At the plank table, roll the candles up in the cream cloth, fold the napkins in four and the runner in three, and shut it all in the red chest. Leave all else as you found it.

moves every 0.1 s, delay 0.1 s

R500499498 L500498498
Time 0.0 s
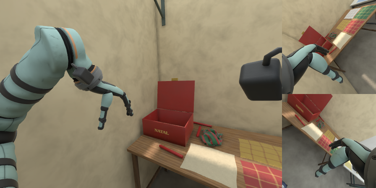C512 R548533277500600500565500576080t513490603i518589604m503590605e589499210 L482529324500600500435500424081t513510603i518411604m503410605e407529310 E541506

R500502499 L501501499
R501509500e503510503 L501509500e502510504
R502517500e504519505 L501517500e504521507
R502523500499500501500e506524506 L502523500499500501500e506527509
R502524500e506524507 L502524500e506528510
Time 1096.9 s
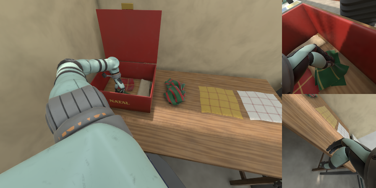C550 R627644247500600500538500593039t513513604i518565606m503566606e597590156 L459647380459589481413467536000t511466605i518460605m503458605e427567343 E554549

L522485508514499499500t501496499m500501500
L517487506511499499500
L512491503507500499500
L506495501t501497499
L501497499501500500500i501499500
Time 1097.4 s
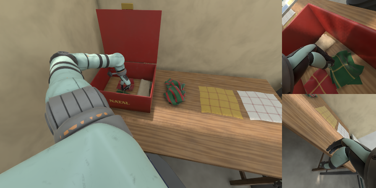C550 R627644247500600500538500593039t513513604i518565606m503566606e596590156 L467642383460591496412462530000t511466605i518460605m503458605e426561343 E554549

hold
hold
Lt501498499i500498500
hold
Lt501497499
Li500499500
Lt501496499
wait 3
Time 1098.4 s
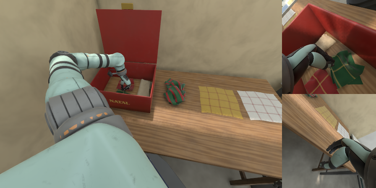C550 R627644247500600500538500593039t513513604i518565606m503566606e597590156 L467642383459591496412462529000t511466604i519460605m503459605e426561343 E554549

hold
Lt501497499
hold
Li501499500
hold
hold
hold
hold
hold
hold
hold
hold
hold
hold
hold
hold
hold
hold
hold
hold
hold
hold
hold
hold
hold
hold
Lt500497499
hold
hold
hold
hold
hold
hold
hold
Lt501497499
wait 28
L495503499499500499500
L490508499497499498500
L486512498496499497500
L483514497495499496500
L483515497495499496500
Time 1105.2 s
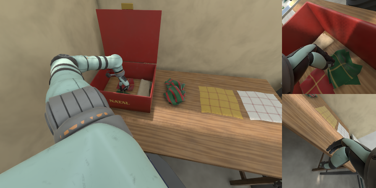C550 R627644247500600500538500593039t513513604i518565606m503566606e596590156 L462647383463592491410467530000t511466604i519460605m503459605e425566341 E554549

L484516498495499497500
L487518499497500498500
L492518499
L495515499500500500500
L497510499
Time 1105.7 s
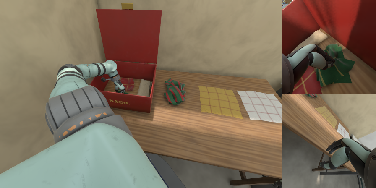C550 R627644247500600500538500593039t513513604i518565606m503566606e597590156 L456657382467593484409473531000t511466604i519460605m503459605e428576340 E554549

L499506499
L500504499t501492497i499504498m501502499
L500503499t502488496i499506497m501503498
L500502499
hold
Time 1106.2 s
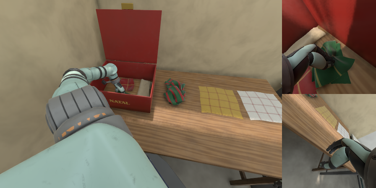C550 R627644247500600500538500593039t513513604i518565606m503566606e597590156 L455661382467593484409473531000t511464604i519463604m504459605e430579340 E554549

Li498504498
L499498499t503489496
Li498505498
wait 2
L503498498
L507498498
L508499498
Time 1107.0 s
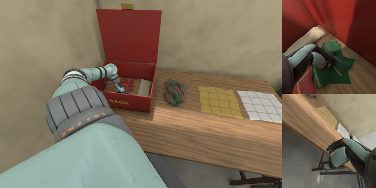C550 R627644247500600500538500593039t513513604i518565606m503566606e597590156 L456661382467593484409473531000t511464604i519462604m504459605e430578340 E554549

L509499499
L509498499
L508498499m500503499
L508498499
L508498498
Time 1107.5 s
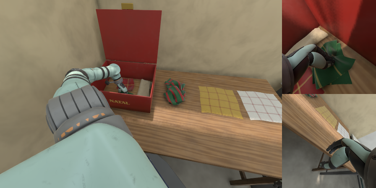C550 R627644247500600500538500593039t513513604i518565606m503566606e597590156 L461661382467593485409473531000t511464604i519462604m504459605e431579341 E554549

L508499498
L508499499
hold
hold
hold
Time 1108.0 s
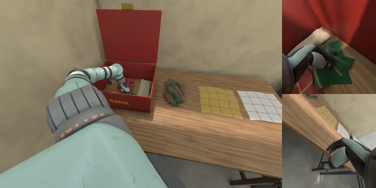C550 R627644247500600500538500593039t513513604i518565606m503566606e596590156 L465661382467593485409473531000t511464604i519462604m504459605e432580341 E554549

L501493498499500500500t503489497
L502487498t503495499i499500500m500497500
L501482498t502509501i500487502m500490501
L501479497t503517501i500478502m500481501
L501478497t502517501i500478501
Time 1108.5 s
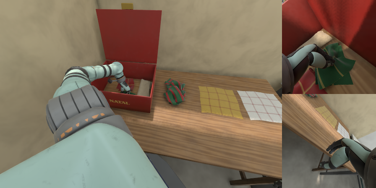C550 R627644247500600500538500593039t513513604i518565606m503566606e596590156 L466656381467593484409473531000t511466604i518456606m504453606e430575342 E554549

L501479497t501516500i499485499m500488499
L501484497i499492499m500494499
L501489498
L501493499m500498500
hold
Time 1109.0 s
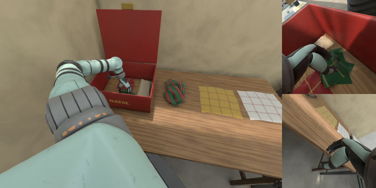C550 R627644247500600500538500593039t513513604i518565606m503566606e597590156 L466648381467593484409473531035t513485605i518437605m504437605e427569342 E554549

hold
hold
L496499495498502497500
L494500491495504493500
L492501488493505490500
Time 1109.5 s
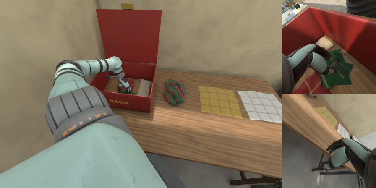C550 R627644247500600500538500593039t513513604i518565606m503566606e596590156 L465648379471594481409479535036t513485605i518436605m504436605e426570341 E554549

L491502486492505488500
L490502485492505487500
L490503485492506488500
L492507488493505490500e505519495
L495512492495503493500e509524495
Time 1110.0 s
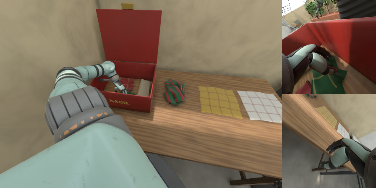C550 R627644247500600500538500593039t513513604i518565606m503566606e597590156 L461651372491595469411506545036t513485605i518436605m504436605e426578338 E554549

L498516495497502497500e513524496
L500518498
L500515500
L500510500
L499506499
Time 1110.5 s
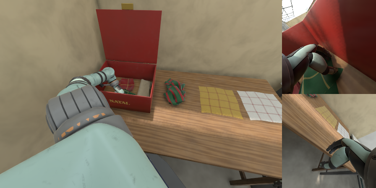C550 R627644247500600500538500593039t513513604i518565606m503566606e596590156 L461660371493594466412510546036t513485605i518436605m504436605e433587337 E554549

L499504499
L500503499
L500502499
Lt499500500
hold
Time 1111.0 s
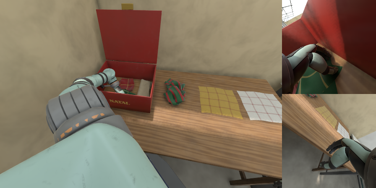C550 R627644247500600500538500593039t513513604i518565606m503566606e596590156 L461662371492594467412509547036t514485605i518436605m504437605e435588338 E554549

hold
L500501499501500502500t498500500
L500501498502500505500
Lm499499500
hold
Lm499499501
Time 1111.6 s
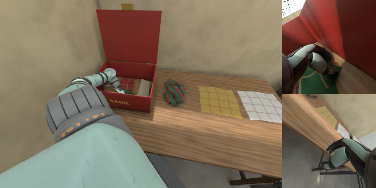C550 R627644247500600500538500593039t513513604i518565606m503566606e596590157 L461662371488594468412505547036t512485605i518436605m504437604e433587338 E554549

Lt500499500
Lt500503500i500497500m499496502
L498501500500502501500t500510500i500491500m499489502
L498501501500504501500t501518499i500486500m499481501
L498501502501505501500t501518500i500484500m499474500
L497501501501504501500t500511500m499475499
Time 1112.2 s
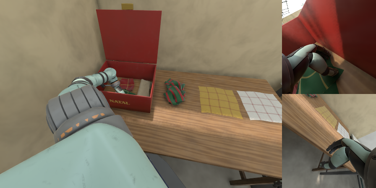C550 R627644247500600500538500593039t513513604i518565606m503566606e597590156 L460662372487594469414505550057t513497604i518426606m503428605e435587339 E554549

L497502501501504501500m499480498
L498501501501504501500
L498500501501503501500t500497501i500502501m500502501
L498500501501503500500t500492501i500506501m500509502
L497500501501503500500t500485501i500511501m500513502
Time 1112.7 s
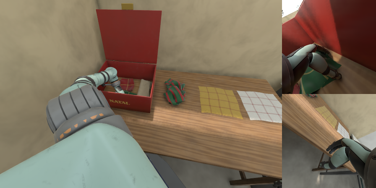C550 R627644247500600500538500593039t513513604i518565606m503566606e596590156 L459662373484595471417503556077t514502605i518418606m503406604e437588339 E554549

L497500501t499479501i500514501m500515502
L497501501500502500500t499483500m500512501
L496501502501503500500t499492500i500503500
Lt499502499i500497499m499504500
L497502501501502501500t498503499i500500499m499507501
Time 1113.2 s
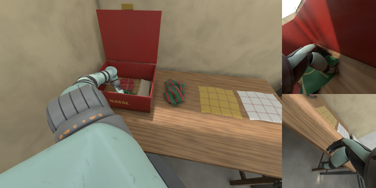C550 R627644247500600500538500593039t513513604i518565606m503566606e596590157 L458662374484595473420503560047t515485606i518432607m504418605e438588340 E554549

Lt498497498i500506498m499513500
L498501500t499498498i500506499
L498501500500500501500t499499499i500503499m499511500
Li500501500m499507501
hold
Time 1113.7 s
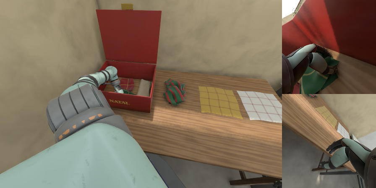C550 R627644247500600500538500593039t513513604i518565606m503566606e596590156 L457662375484595473421504561040t513484604i518436605m504427604e439588341 E554549

Lt500501500
Lt500501500
Li500499500
Lt500501500
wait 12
L498495500t500497500i500502500m499505500
L498487501t501492499i500506500m499506500
L501479503501499501500t501487498i500509499m500506499
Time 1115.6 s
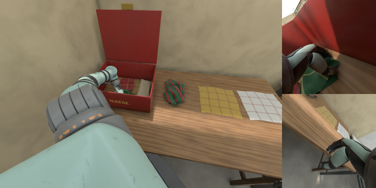C550 R627644247500600500538500593039t513513604i518565606m503566606e596590156 L457660375483595473421503561039t513485604i518436605m504431605e437586340 E554549

L503475503503497503500t500503500i500497500m500503500
L506478503505495505500
L505488502504496504500
L502496500
hold
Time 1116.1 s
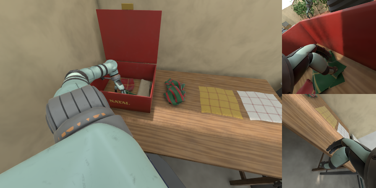C550 R627644247500600500538500593039t513513604i518565606m503566606e597590156 L459652377479595478418494557038t513486604i518435605m503435605e431580340 E554549

hold
hold
L501498499501500500500
L505495500503498501500
L510492502506495502500
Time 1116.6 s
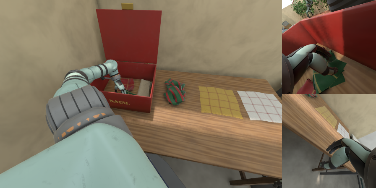C550 R627644247500600500538500593039t513513604i518565606m503566606e597590156 L460652377479595479417494556039t513486604i518435605m503435605e430579340 E554549

L515490503508493503500
L517489504509492504500
L518489505510492503500
L518489505510492503500
L518488505510492503500
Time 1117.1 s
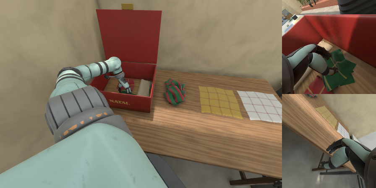C550 R627644247500600500538500593039t513513604i518565606m503566606e597590156 L469647380474596492412480542039t513486604i518435605m503435605e425574339 E554549

L519488505510491503500
L518489505510491503500
L517489504510492503500
L514491503508494503500
L509493502505496502500
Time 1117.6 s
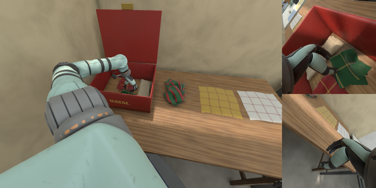C550 R627644247500600500538500593039t513513604i518565606m503566606e597590156 L478641384468594505408467523039t513486604i518435605m503435605e425569340 E554549

L504496500
hold
hold
hold
L500498499
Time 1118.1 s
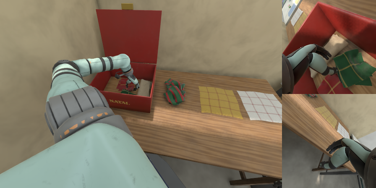C550 R627644247500600500538500593039t513513604i518565606m503566606e597590156 L480641385466594507408466519039t513486604i518435605m503435605e425569341 E554549

L497500499t500495500i500505500m500505500
L492504499500500499500
L487507498500500498500m500505500
L483509498500501497500t500496500i500505500m500505500
L482510498500501497500t500497500m500505500
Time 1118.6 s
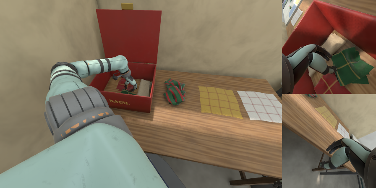C550 R627644247500600500538500593039t513513604i518565606m503566606e596590156 L475644384469595507407468520029t513482604i518440605m503440605e422570338 E554549

L481511497500501497500t500496500i500504500m500505500
L481511497499501497500t500496500i500505500m500505500
L482510498t500496500m500505500
L483511498500500498500t500496500i500505500m500505500
L483512498500500497500t500496500i500505500m500505500
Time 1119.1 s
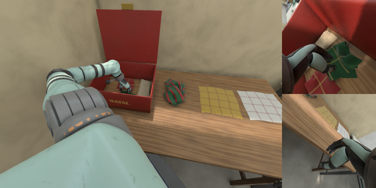C550 R627644247500600500538500593039t513513604i518565606m503566606e597590156 L465651384474596506406473521017t513476604i518447605m503448605e419575333 E554549

L486514499t500496500i500505500m500505500
L493517501t500496500i500505500m500505500
L498516502t500496500i500505500m500505500
L500511502t500496500i500505500m500505500
L500506501t500496500i500505500m500505500
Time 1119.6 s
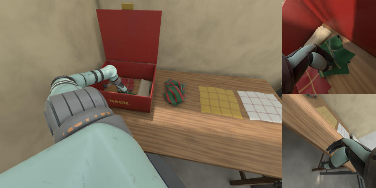C550 R627644247500600500538500593039t513513604i518565606m503566606e597590156 L462660385476597505406475522004t513471604i518454606m503455605e421581332 E554549

Lt499495500i500505500m500503500
Lt499495500m500502500
L499498499t500495500i500506498m500504500
Lt500495500m500504500
L500498501t500494500
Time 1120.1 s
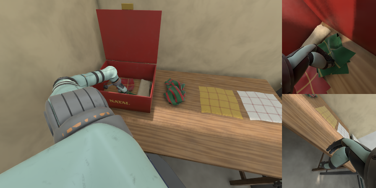C550 R627644247500600500538500593039t513513604i518565606m503566606e597590156 L462661385476597506406475522000t512467605i518460605m503460606e422582332 E554549

L501498504500501499500t501492499
L502497505t501492497i499504498m500503498
L503497506t501496498i500498501m500498499
L502498506
L503497505
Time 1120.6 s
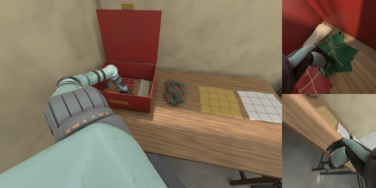C550 R627644247500600500538500593039t513513604i518565606m503566606e597590156 L463661388477597506406476523000t512466605i518459605m503459605e424583334 E554549

L502497505t501496499i500501500
L502497506t501492498i499507497m500505499
L502498506t501488497i499509496m500506498
L503498506
L503497505t502489497i499507497
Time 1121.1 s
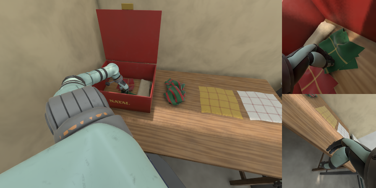C550 R627644247500600500538500593039t513513604i518565606m503566606e597590156 L464661392476597506406476523000t511464605i519460605m503461605e428584336 E554549

L503496505
L502496506
L503497506
L503497505
L503497505
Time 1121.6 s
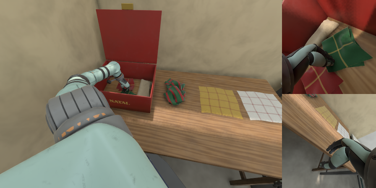C550 R627644247500600500538500593039t513513604i518565606m503566606e597590156 L466660396477597506406476523000t512463605i519459605m502461605e432584338 E554549

L502497505
L502496505
L503496505
L503497506
L502497504
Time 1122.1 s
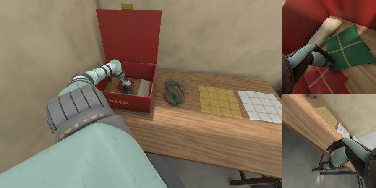C550 R627644247500600500538500593039t513513604i518565606m503566606e597590156 L468659399477597506406476522000t512463605i519459605m502461605e436585341 E554549

hold
hold
hold
hold
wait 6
L501492497500499500500
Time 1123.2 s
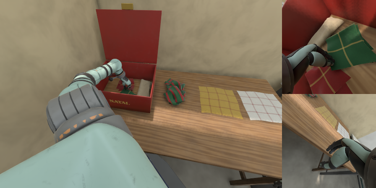C550 R627644247500600500538500593039t513513604i518565606m503566606e596590156 L468659400476597506406476522000t512463605i519459605m502461605e436585341 E554549

L503485496500499501500
L504480494
L506478491500500501500
L510481488501499502500
L512484484501499503500t501499500i499499501m501498500
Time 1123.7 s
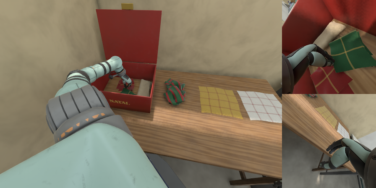C550 R627644247500600500538500593039t513513604i518565606m503566606e597590156 L470650397474596506406474521000t512463605i519459605m502461605e429578340 E554549

L513485482500500503500t501500499i499499500
L513486483500499503500t501499499
L514486483500499503500t501497499i499502500
L513486483500500502500t501496499i499503499m500501499
L510489486500500502500
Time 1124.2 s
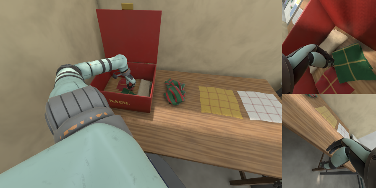C550 R627644247500600500538500593039t513513604i518565606m503566606e597590156 L478643388468594507408467520000t512465605i518457606m503458606e425571340 E554549

L506492490
hold
L500498498
hold
hold
hold
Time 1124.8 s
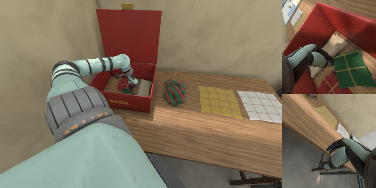C550 R627644247500600500538500593039t513513604i518565606m503566606e596590156 L480641385467594507408466520000t512464605i518457606m503458605e425569340 E554549

Li500502500
Lt501497499
hold
Lt500499499
Li500501500
hold
Lt501496499
Lt501495499i500502499
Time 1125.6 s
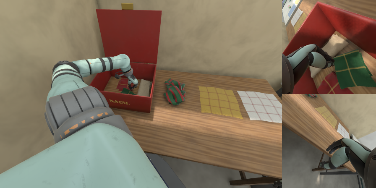C550 R627644247500600500538500593039t513513604i518565606m503566606e596590156 L480641385467594507408466520000t512465605i518457606m503459605e425569340 E554549

hold
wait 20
Lt501497498
hold
hold
R500498500 L500496499500499500500t500496498i500503499
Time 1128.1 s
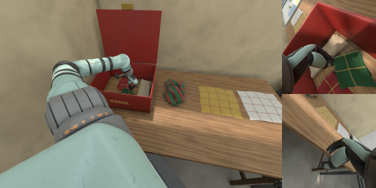C550 R627644247500600500538500593039t513513604i518565606m503566606e596590156 L480641385467594507408466520000t512464604i518457605m503458605e425569340 E554549

R501497504500501500500 L502485498500498499500t500499500i500500499m500498500
R503495508500503500500 L505472498500498498500t500510501i500490501m500489501
R505494512500504500500 L507461498500497497500t500521501i501483501m500480501
R505493516500504500500 L508454498499496496500t501522500i500480500m500478500
R505492516500505500500 L512453497499495496500i499484499m500485499
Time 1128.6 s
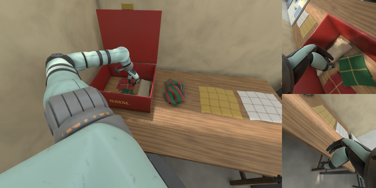C550 R629642253500600499542501591039t513513604i518565606m503566606e598591162 L483625384471595505406470515025t512480605i519443606m503442606e422558341 E554549

R505492516501505499500 L517456495499495495500i499491499
R506492516501504499500 L525463492499493494500t500502500
R506492516500504500500 L534471490499491494500
R506492517500504500500 L540481488500490494500
R506492517500505500500 L543490487500490494500
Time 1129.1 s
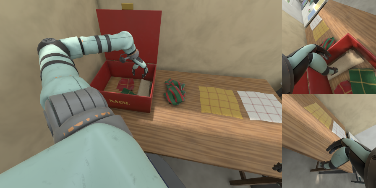C550 R632639263500600500550501587039t513513604i518565606m503566606e601592172 L500608380480598501402480500040t512487605i518434605m503434605e425548344 E554549

R505492516500505500500 L545494486500491493500
R505492516501504499500 L545496486500491493500
R505492516501504499500 L545498486500491494500
R505492516500505500500 L546500485501492495500
R505491516500505500500 L547502485501493497500
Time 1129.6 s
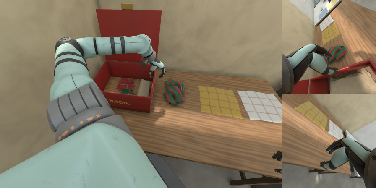C550 R635635272499600500558501582039t513513604i518565606m503566606e602592182 L525607372489599498402489484040t512487605i518434605m503434605e437554350 E554549

R506492516500504499500 L547504486501494498500
R506493516500504499500 L546505486501494498500
R505492516501505500500 L546505485501494498500
R505492515501505500500 L546505485501494498500
R505492516500504500500 L546505485501494498500
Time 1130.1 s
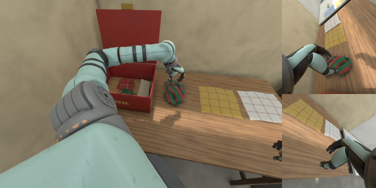C550 R638632282499600500565500576039t513513604i518565606m503566606e603590192 L550610365492600498404491472040t512487605i518434605m503434605e458568355 E554549

R505491516500504499500 L546506485501494498500e546523498
R505492516500505499500 L546506486502494498500
R505492516500505500500 L546506485502494498500
R505491516501504500500 L546506485501494498500
R505491516501504499500 L546506485501494498500
